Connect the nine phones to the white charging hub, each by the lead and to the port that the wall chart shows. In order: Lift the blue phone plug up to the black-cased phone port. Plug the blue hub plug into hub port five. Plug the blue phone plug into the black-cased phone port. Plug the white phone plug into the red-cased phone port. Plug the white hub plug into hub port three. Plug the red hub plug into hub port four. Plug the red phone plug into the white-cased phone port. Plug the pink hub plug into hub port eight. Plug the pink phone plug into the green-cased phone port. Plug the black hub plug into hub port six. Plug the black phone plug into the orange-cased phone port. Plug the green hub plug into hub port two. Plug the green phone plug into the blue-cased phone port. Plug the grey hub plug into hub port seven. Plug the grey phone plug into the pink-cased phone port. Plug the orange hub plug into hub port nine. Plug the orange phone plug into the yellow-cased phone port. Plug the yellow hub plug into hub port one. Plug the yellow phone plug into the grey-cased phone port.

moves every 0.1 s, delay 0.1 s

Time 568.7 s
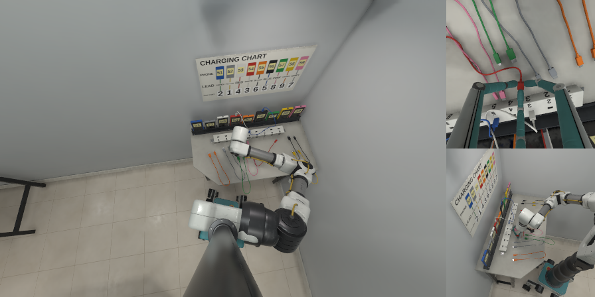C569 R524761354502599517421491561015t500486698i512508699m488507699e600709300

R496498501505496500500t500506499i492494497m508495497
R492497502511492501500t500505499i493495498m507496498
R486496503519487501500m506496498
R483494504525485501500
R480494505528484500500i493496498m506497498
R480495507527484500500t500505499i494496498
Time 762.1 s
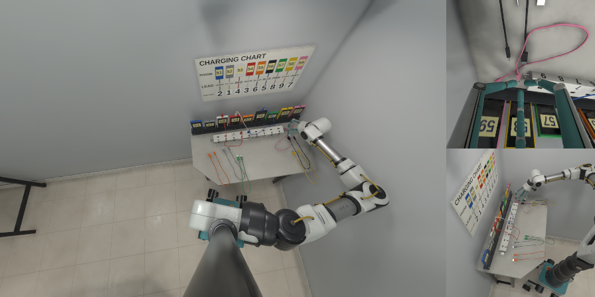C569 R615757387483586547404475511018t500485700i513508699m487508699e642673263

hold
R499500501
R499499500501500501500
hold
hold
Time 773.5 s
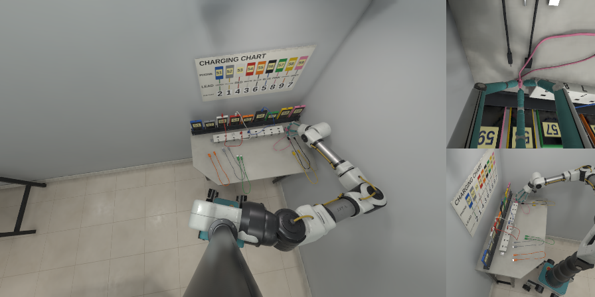C569 R616762386482588544403476508016t500486700i513507699m488507700e641674265

hold
hold
hold
hold
hold
hold
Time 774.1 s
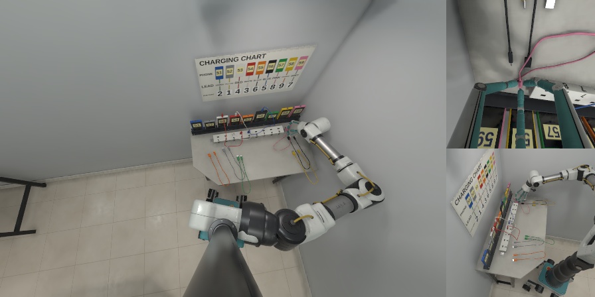C569 R616762386484591539403479509015t500486700i512507699m488507700e640674268

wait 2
R501501497505500502500t500502499i499499499m502499499
R502503495510500504500t500502500i499499500m501499500
R503505492515500506500m501499500
R502506492518499507500
R502507492520499508500
R502508492520499508500
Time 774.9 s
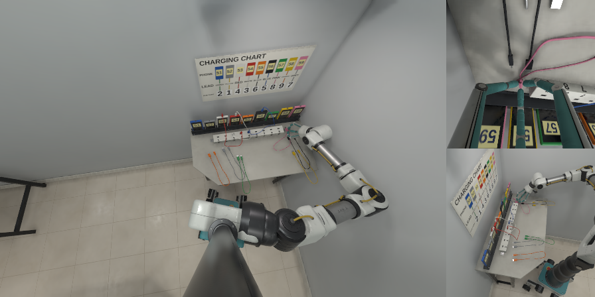C569 R617763385479583552404472505012t500488700i511506699m489506700e642675260

R502508493517499507500
R501508495512500505500
R499507497
R498507498503500501500
R498506498
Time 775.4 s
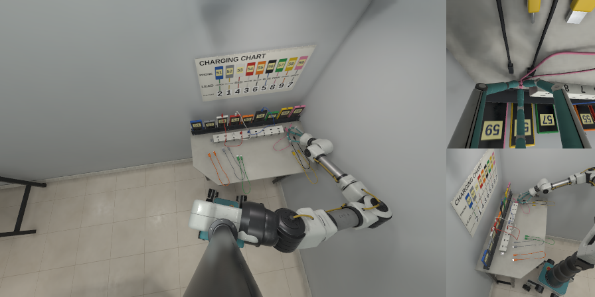C569 R618766384471568568407463498012t500488700i511506699m489506700e643677252

R498505499
hold
hold
hold
hold
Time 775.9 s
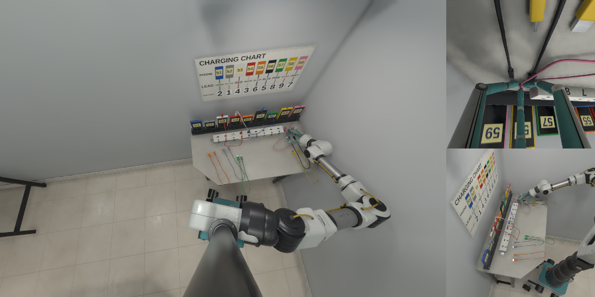C569 R618768384471567569407463497011t500488700i510507699m489506700e643677252

hold
hold
R495500499495500498500i502499501
R495500500491500496500
Rt500499500
R496500499495500498500t500498500i502499500
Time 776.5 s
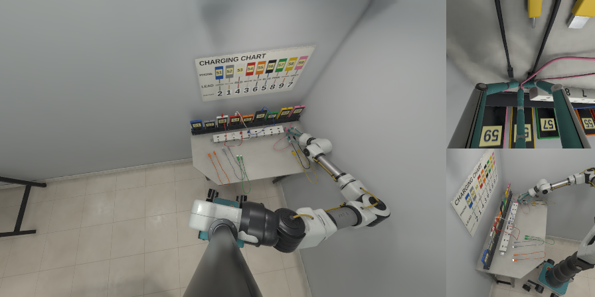C569 R618768385473571565406465499011t500489699i510506700m489506700e643677254

hold
R497501498i503500500
Rt500498500
Rt500501501i499499501m503498500
Rt500503501i497498501m505497500
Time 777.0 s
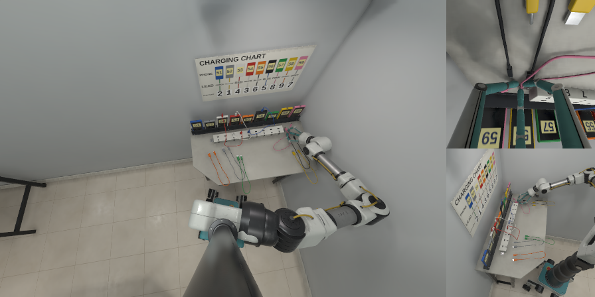C569 R618768385473573563406466500011t500488699i510506699m489506700e643677255

Rt500503501i496498501
Rt500505500i495497500m505497500
Rt500505500i495497500m505497500
Rt500506500i494496499m506497499
Rt500506500i498498499m507496499
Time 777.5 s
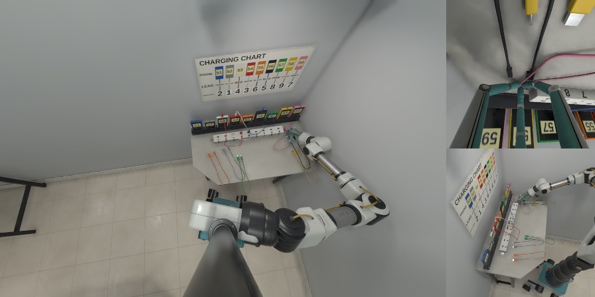C569 R618768384473573563406466500002t500493700i506504701m494504701e643677255

Rt500505498i494496497m507496497
Rt500509496i487491495m513492494
Rt500513495i483488493m517489492
Rt500513495i483489493
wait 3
R498497499
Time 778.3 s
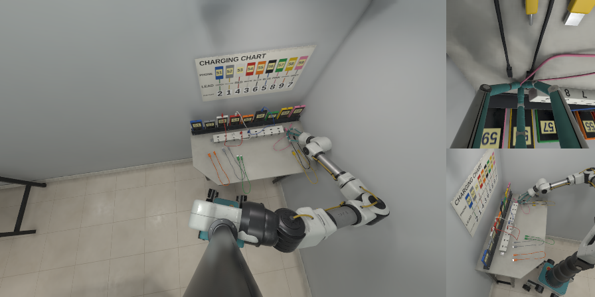C569 R618768384473573563406466500000t500494700i506504701m495504701e643677255

R498495499
R498491499
R498489499t500510496i487492494m513492494
R498489498t500508497i490493496m510494496
R498490499
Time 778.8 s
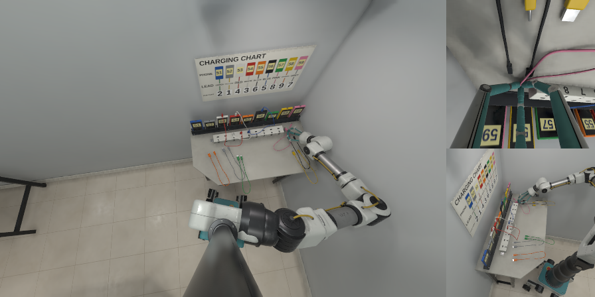C569 R617766384473573563406466500000t500494700i506504701m495503701e643676254

R498493499
hold
hold
hold
R498495497
R498491495499501499500
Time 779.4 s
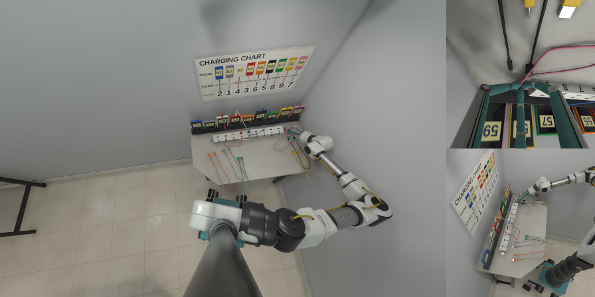C569 R617764384473573563406466500001t500494700i506504701m495503701e643676253

R498485492498502499500
R497482490496503498500
R494480488494503498500
R491482487491504497500
R488485486487505496500
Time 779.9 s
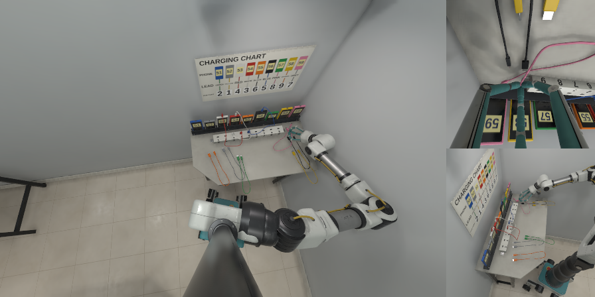C569 R616758380478578559405468506001t500494700i506504701m495503701e644672250

R486488486484506495500
R484489486482507494500
R483490486480508494500e496497525
R482493489480507494500e494497532
R481495493480506495500t500509497i489493496
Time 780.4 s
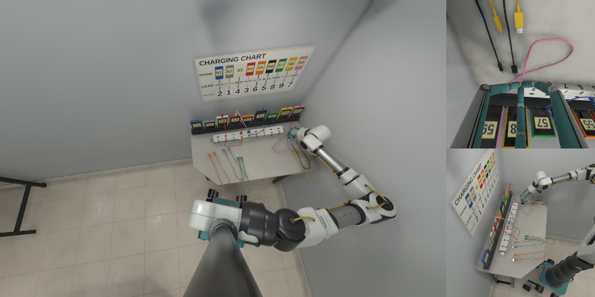C569 R611755373489592538405480523001t500494700i506504701m495503701e643671258

R480499497480505495500t500510497i487492495m512493495
R480501499480505496500t500509497i489493496m511493496
R480502499480505496500m510494496
R481502499481504496500t500508497i490494496
R484501499485503496500
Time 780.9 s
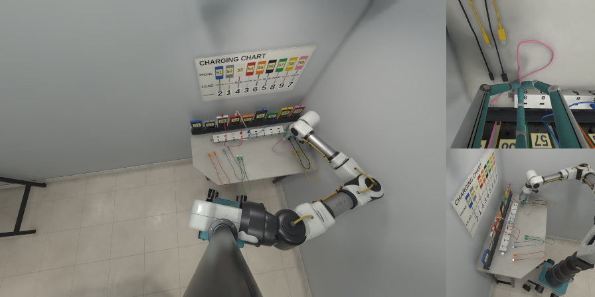C569 R604756370497599510406494534000t500494701i506504701m495503701e637672276

R488500500489502497500
R493500499494502498500
R496499499497501499500
hold
hold
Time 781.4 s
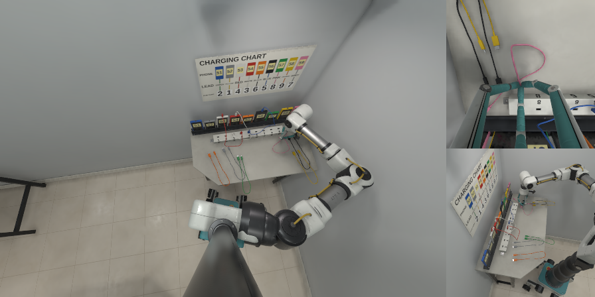C569 R601756369500600500407500536000t500494701i506504701m495503701e634672283

R499498500
R499496504
R498494509
R497493513
R496493515502500500500
R496493513505500500500
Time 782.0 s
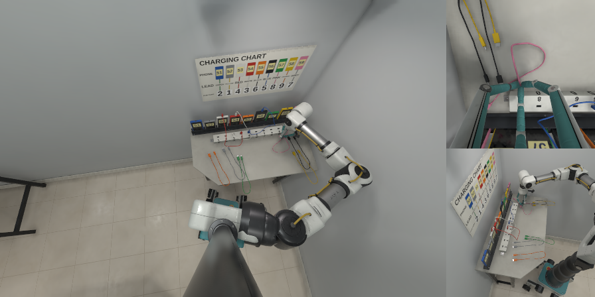C569 R601755372500600500407500536000t500494701i506504701m495503701e632672286

R497494511509500501500
R498495507512500501500
R499496504515500502500
R499497503517500503500m509494496
R499498501518500503500
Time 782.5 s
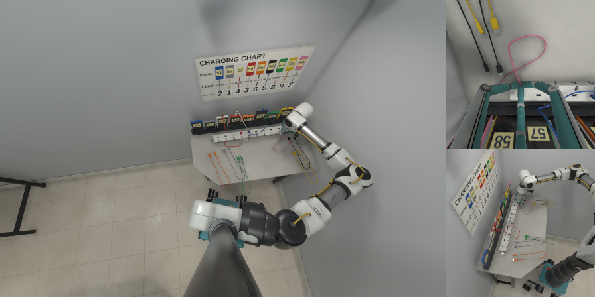C569 R600753377499599513407494536000t500494700i506504701m495503701e634672282

R498500499518499503500
R498500498518500503500
R499500498517500503500
R499500498516500503500i490494496
hold
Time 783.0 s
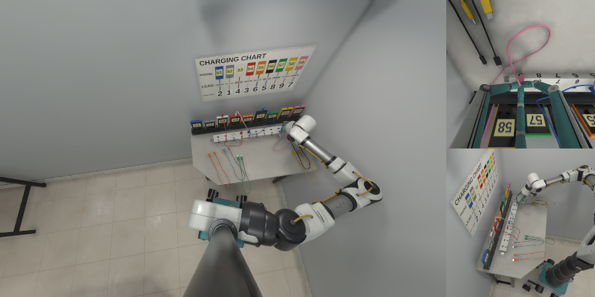C569 R600753379495592538407481532000t500494700i506504701m496503701e640674268

R498499499506499501500
hold
R498499499
hold
hold
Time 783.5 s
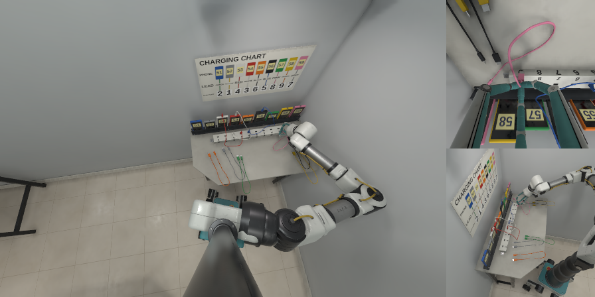C569 R600753380493588547407477530000t500494700i506504701m497503701e641675263

hold
hold
hold
hold
hold
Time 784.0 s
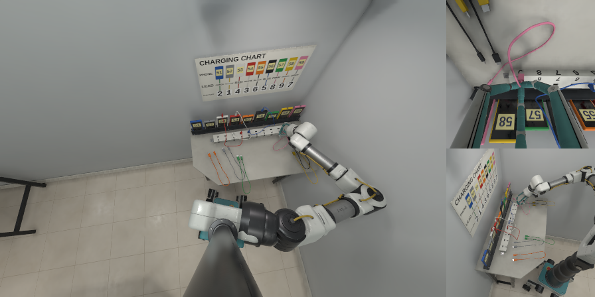C569 R600753380493588547407477530000t500494700i506504701m497503701e641675263

hold
R499498498499500500500
R498496496497500499500
R498492496495501499500
R496489497494501499500
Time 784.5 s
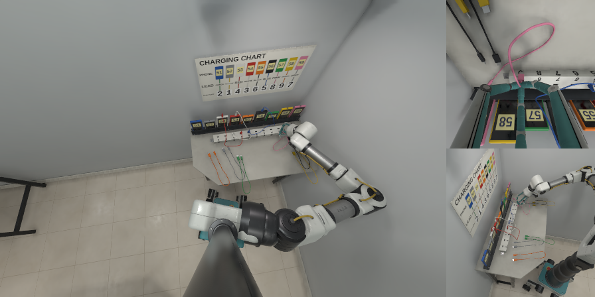C569 R600753379493589545407477530000t500494700i506504701m497503701e641675263

R495485500492500499500e497491515
R494484501491500498500e496490518
R493485504491500498500
R491489506491500498500
R491493507492500499500
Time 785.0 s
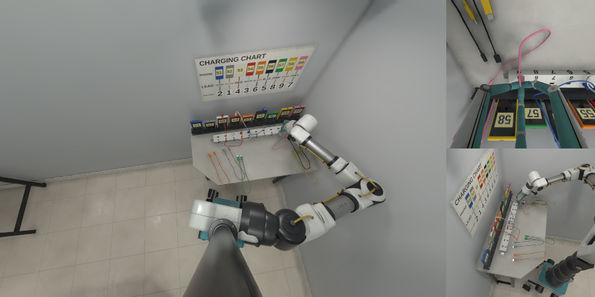C569 R598748379495593535407482533000t500494700i506504701m497503701e640672270

R491495507493500499500
hold
hold
hold
hold
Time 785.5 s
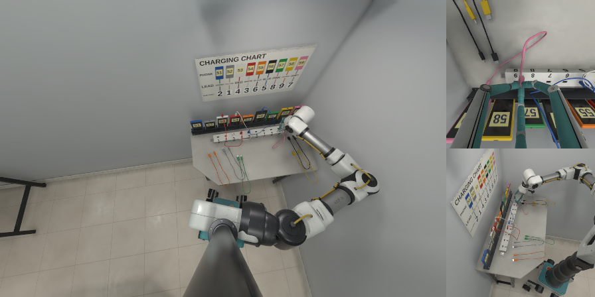C569 R596747381496596527407486534000t500494700i506504701m497503701e637671277

hold
hold
hold
hold
hold
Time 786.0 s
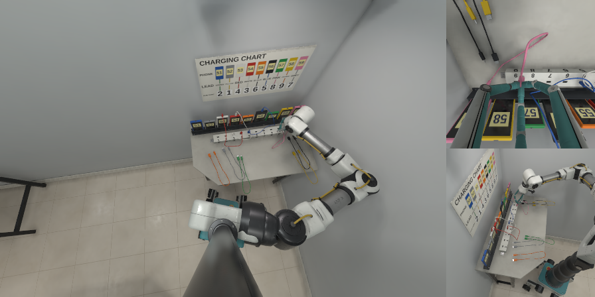C569 R596747381496596527407486534000t500494700i506504701m497503701e637671277

hold
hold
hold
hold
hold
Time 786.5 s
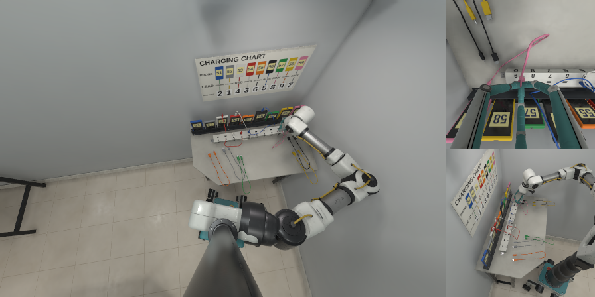C569 R596747381496596527407486534000t500494700i506504701m497503701e637671277

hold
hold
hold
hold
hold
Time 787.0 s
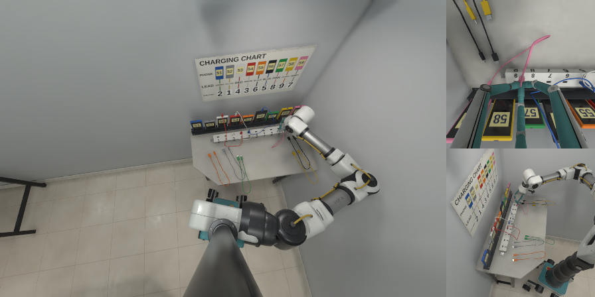C569 R596747381496596527407486534000t500494700i506504701m497503701e637671277

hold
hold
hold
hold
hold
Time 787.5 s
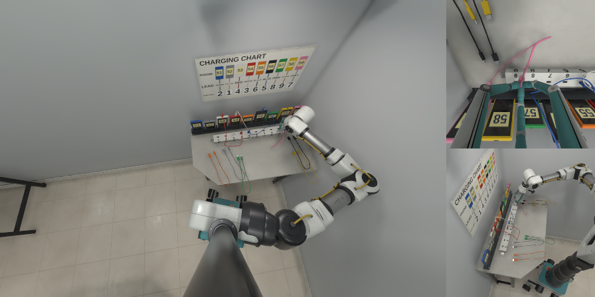C569 R596747381496596527407486534000t500494700i506504701m497503701e637671277

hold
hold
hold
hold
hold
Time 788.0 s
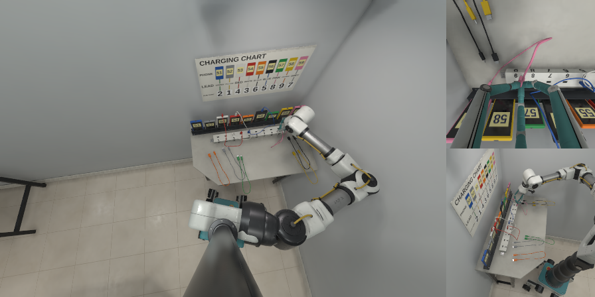C569 R596747381496596527407486534000t500494700i506504701m497503701e637671277

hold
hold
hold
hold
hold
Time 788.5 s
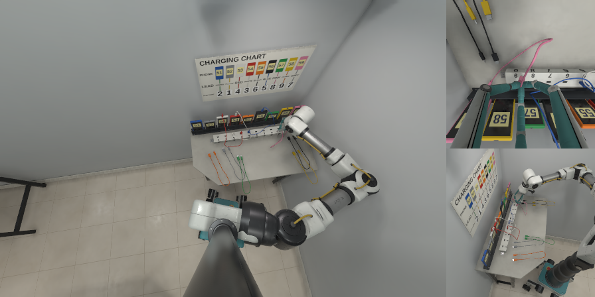C569 R596747381496596527407486534000t500494700i506504701m497503701e637671277

R496498502499495499500
R493498505497489497500
R490498509496483496500
R488498511495479496500
R487498513495478496500
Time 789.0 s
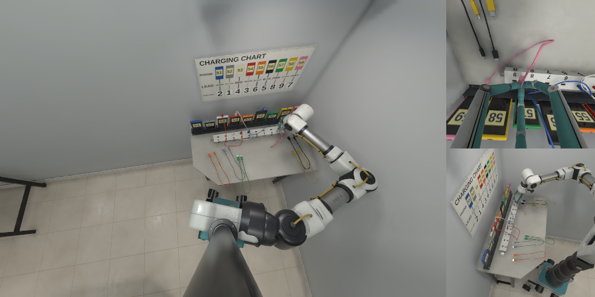C569 R594747382495597524404489524000t500494700i506504701m497503701e635671281

R487498512495479497500
R490499512496484497500
R494499511498491498500
R496501508
R497501506
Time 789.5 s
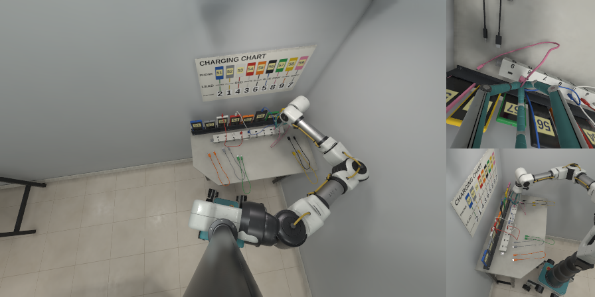C569 R590747387494599516400495498000t500494700i506504701m497503701e629671291

R498500504
hold
hold
hold
R496499498500505499500
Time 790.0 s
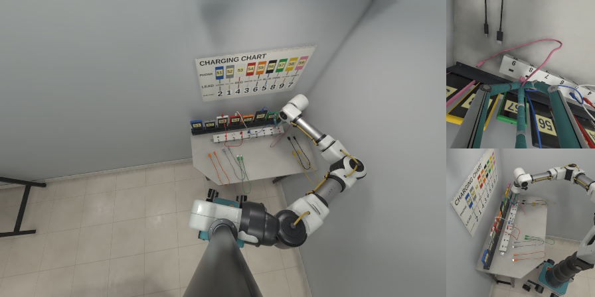C569 R590747389494599516400495498000t500494700i506504701m497503701e629671292

R493499498499510497500
R490499497499516495500
R489499497499519494500
R488499497499521493500e490500513
R488500497499522493500e489499514
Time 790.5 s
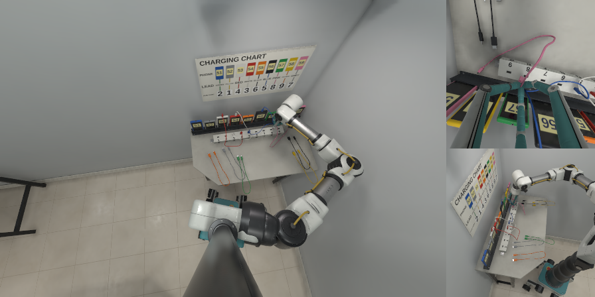C569 R588748388503599515401500516000t500494700i506504701m497503701e627671294

R489499497500520493500
R491499497500517494500
R494499498500511496500
hold
hold
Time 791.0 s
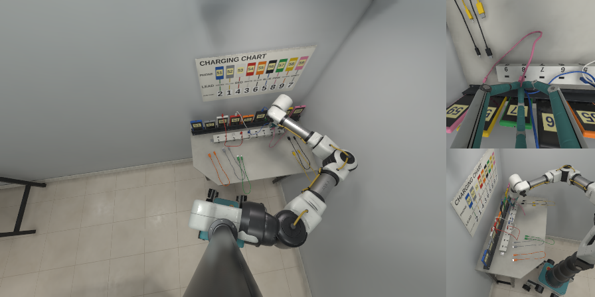C569 R585748387514598513409508540000t500494700i506504701m497503701e623671299

hold
hold
R497498500
R495498501
R495499501
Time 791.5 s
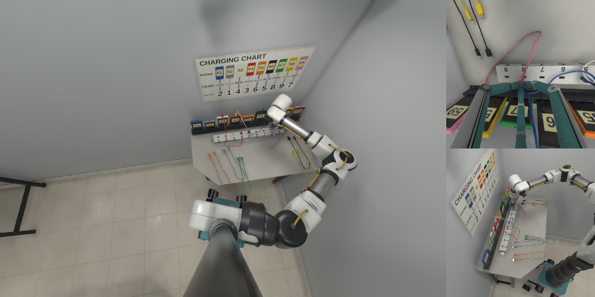C569 R585748387515598512409508541000t500494700i506504701m497503701e622672300

R497500500
R499501500
hold
R499501500
R499501500
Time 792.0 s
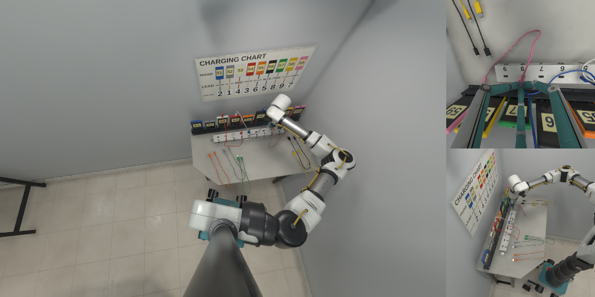C569 R585749388515598512409508541000t500494700i506504701m497503701e622672300

hold
R499500499
R499501499
R500501498
R500502498
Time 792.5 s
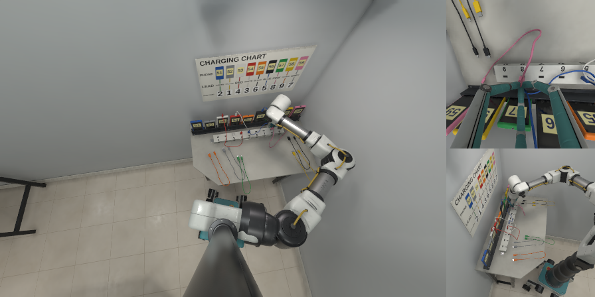C569 R585750388515598512409509541000t500494700i506504701m497503701e622672301

R500501498
hold
R499500499
hold
hold
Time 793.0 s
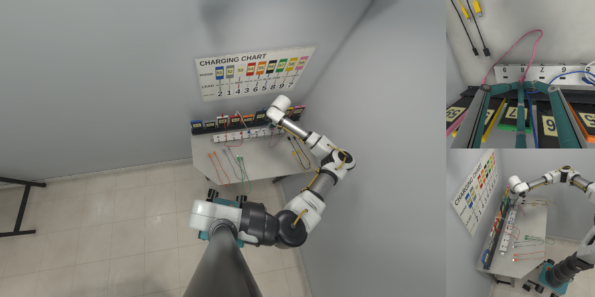C569 R585750388515598512409509541000t500494700i506504701m497503701e622673300

R499498499t500508497m509494496
R499496499t500509497i488493495m510493495
R499496500501500501500t500510497i487492495m511492495
R499497501502500501500t500507497i490494496m508494496
R500498501503500502500
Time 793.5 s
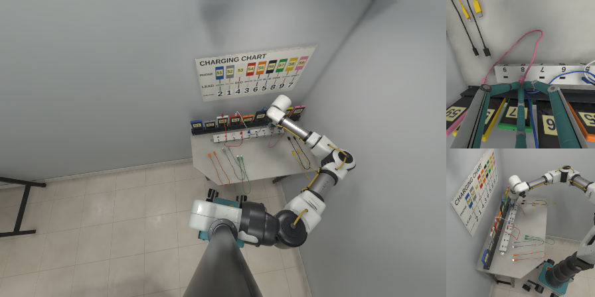C569 R585750388514598513409508541000t500494700i506504701m497503701e622673300

R500498500503500502500
R500499499t500508498
R499500499
R499501499
R499501500
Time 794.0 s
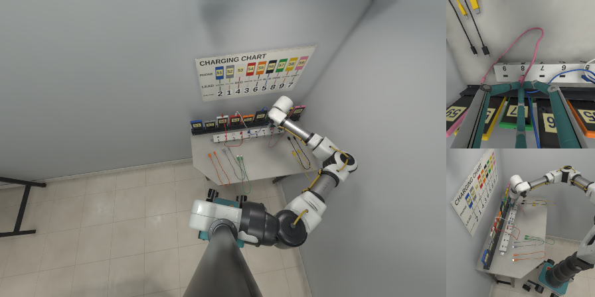C569 R585750388512598516409505541000t500494700i506504701m497503700e623673298

R499501499
hold
hold
Rt500508497
Rt500509497i489493496m510493496
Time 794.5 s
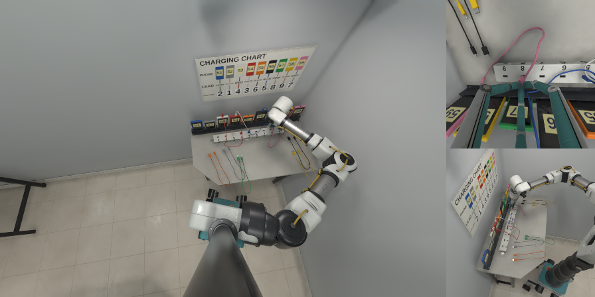C569 R585750388512598516409505541000t500494700i506504701m497503700e623673298

Rt500510496i487492495m511492495
Rt500511496i486491494m512492494
Ri485491493m513491493
Rt500513495i484490493m514490493
hold
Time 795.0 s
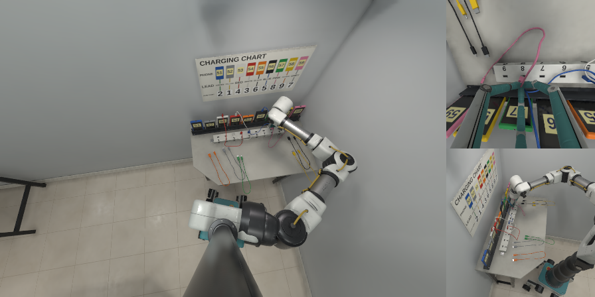C569 R585750388512598516409505541000t500495700i505504701m497503700e623673298

hold
hold
hold
hold
hold
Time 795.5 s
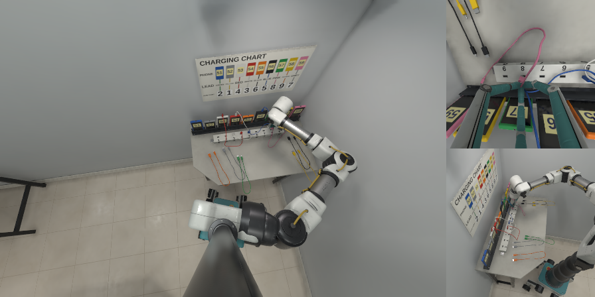C569 R585750388512598516409505541000t500495700i505504701m497503700e623673298

hold
hold
R499498500
R499497499
hold
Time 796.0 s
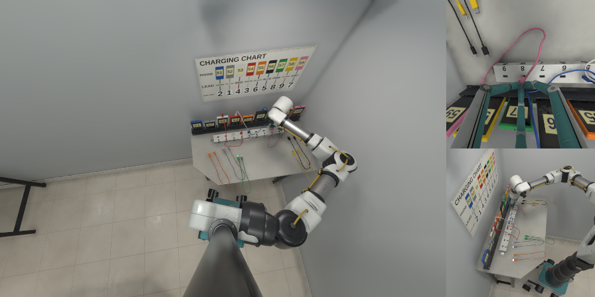C569 R585750388512598516409505541000t500495700i505504701m497503700e623673298

Rt500509497i488492495m511492495
R498499498t500507498i491494497m507494497
hold
R499501499
R499501499i490494496
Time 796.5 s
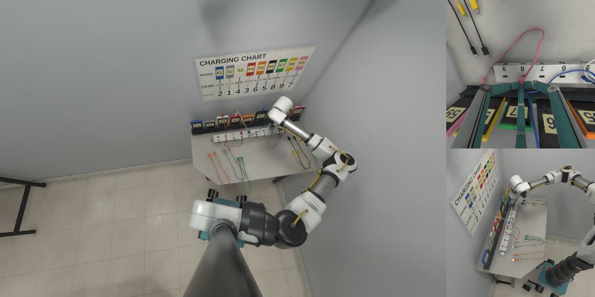C569 R585750388512598516409505541000t500494700i506504701m497503701e624673298

R499502499500500499500
R498503498501500498500t500508497m508494496
R498504498501500497500t500509497i489493495m510493496
R499504498502500496500t500510496i487492494m511492495
R499505498502500496500t500511496i486492494m512492494
